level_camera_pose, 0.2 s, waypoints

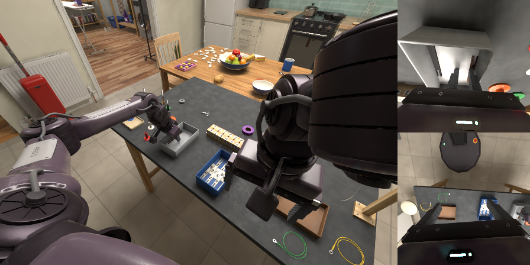R 113 314 143, 0 100 0, -87 0 50, 110. L -113 610 590, 22 93 30, -80 0 60, 22. Camera 634, 0 70 72, 100 0 0
R528578286500600500413500550110 L472653397522593530420500560022

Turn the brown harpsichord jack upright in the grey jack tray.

L472653398523593530420500560022
